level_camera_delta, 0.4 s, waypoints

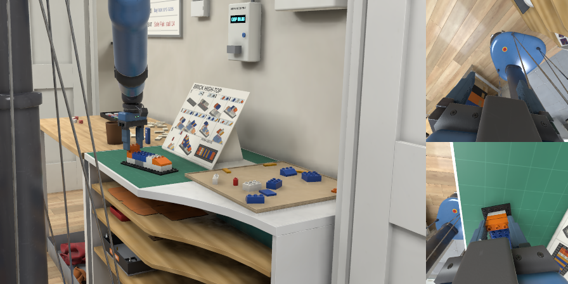R -283 385 1867, 0 100 0, 71 0 71, 46. L -573 352 1534, -2 100 -8, 90 -1 -43, 94. Base. Camera 451, 0 19 98, 100 -1 0

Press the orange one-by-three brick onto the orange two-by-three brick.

R500510499500500500490 L500500500 B500500500
